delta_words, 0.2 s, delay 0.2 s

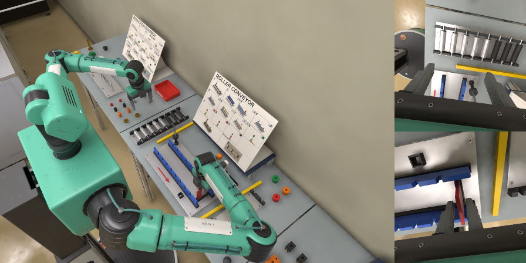R 4 1134 598, -7 100 -6, 59 -1 -81, 20. L -292 980 1001, 0 100 0, 81 -1 58, 87. Base. Camera 1217, -1 77 64, 100 1 0

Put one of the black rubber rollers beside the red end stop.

R right 14 up 52 near 9 tipaway 0 open 16 L right 47 down 36 away 34 tipaway 0 close 56 B500500500
